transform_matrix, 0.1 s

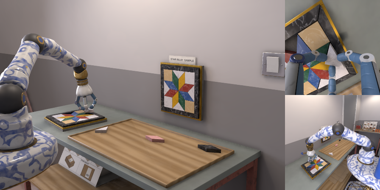R 575 300 46, 12 -2 -99, 41 -91 7, 27, tips 0 -23 132, 19 10 133, -18 9 132. Base. Camera -325 -1110 491, 67 71 -22, 73 -69 -2
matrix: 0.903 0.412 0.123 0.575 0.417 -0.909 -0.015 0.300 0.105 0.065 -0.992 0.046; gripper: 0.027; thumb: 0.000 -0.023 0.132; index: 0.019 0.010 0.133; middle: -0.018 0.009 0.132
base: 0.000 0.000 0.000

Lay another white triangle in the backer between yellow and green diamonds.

matrix: 0.902 0.411 0.134 0.576 0.416 -0.909 -0.013 0.300 0.116 0.067 -0.991 0.038; gripper: 0.012; thumb: 0.000 -0.017 0.129; index: 0.012 0.004 0.128; middle: -0.010 0.006 0.128
